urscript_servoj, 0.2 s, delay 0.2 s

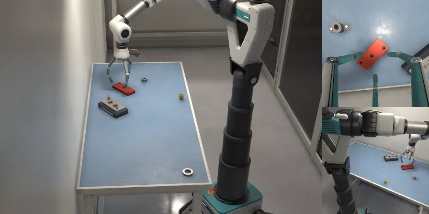R joints 58 87 -89 88 -93 58 155, 380 -553 912, 3 -2 -100, 89 47 2, 90, tips 0 -51 199, 44 26 199, -44 26 200. Torso joints 527. Base. Camera 1282 1504 2113, -42 -75 -52, -88 48 1
servoj([1.0180, 1.5139, -1.5484, 1.5428, -1.6253, 1.0100, 2.7101])
rq_move(124)
set_thumb([0.000, -0.051, 0.199])
set_index([0.044, 0.026, 0.199])
set_middle([-0.044, 0.026, 0.200])
set_torso([0.527])
set_base([0.000, 0.000, 0.0000])

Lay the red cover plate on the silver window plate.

servoj([1.1086, 1.4750, -1.7021, 1.4689, -1.5606, 0.9700, 2.8567])
set_thumb([0.000, -0.052, 0.199])
set_index([0.045, 0.026, 0.199])
set_middle([-0.045, 0.026, 0.200])
